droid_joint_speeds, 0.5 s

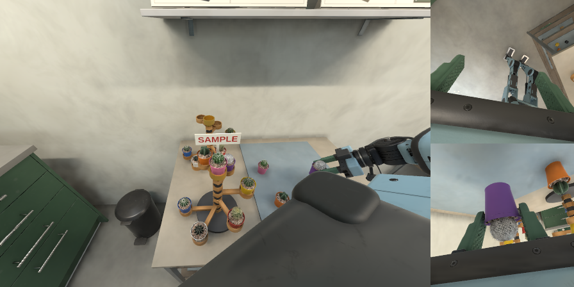R joints 68 119 -95 100 -9 43 71, 253 -604 140, 58 40 -71, -56 83 1, 51. L joints 25 125 14 115 130 -91 43, 334 396 420, 0 0 -100, 26 -97 0, 110. Torso joints 463. Base. Head -32 40. Camera 149 -45 591, 65 -41 -64, -53 -85 0

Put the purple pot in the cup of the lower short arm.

[-0.46, -0.24, 0.95, 0.12, -0.43, -0.16, 0.82, 0.66, 0.00, 0.00, 0.00, 0.00, 0.00, 0.00, 0.00, 0.00, 0.000, 0.000, 0.000, 0.000, 0.00, 0.00]
